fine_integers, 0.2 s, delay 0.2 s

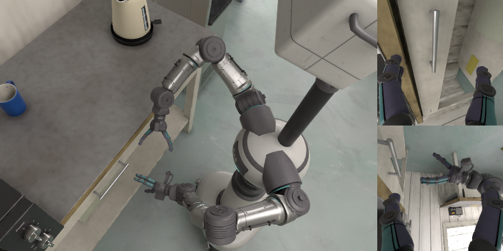R 374 -115 882, 25 60 -76, -92 39 1, 83, tips 0 -54 94, 8 53 95, -8 54 95. L 441 -28 769, 79 -50 -35, -25 26 -93, 83, tips 0 50 96, 8 -49 97, -8 -49 97. Camera 443 351 1856, -18 -46 -87, -97 23 7
37369,-11469,88248,-13795,20898,5174,8320,0,-5369,9390,760,5322,9498,-760,5361,9457,44056,-2836,76938,-9746,19534,-12975,8320,0,5044,9616,760,-4933,9681,-760,-4915,9671

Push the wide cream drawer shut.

done
